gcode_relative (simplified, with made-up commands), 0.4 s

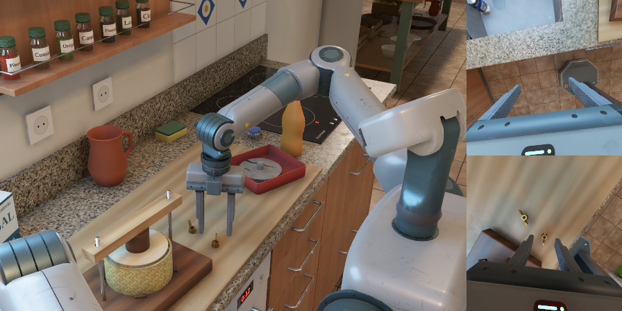R 527 -199 974, 0 0 -100, -91 -41 0, 56. L 328 475 1152, 0 0 -100, 0 -100 0, 128. Base. Camera -48 758 1779, 43 -77 -48, -87 -50 2

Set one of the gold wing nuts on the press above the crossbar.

T1 G91 G1 X-0.3 Y-0.3 Z-26.0
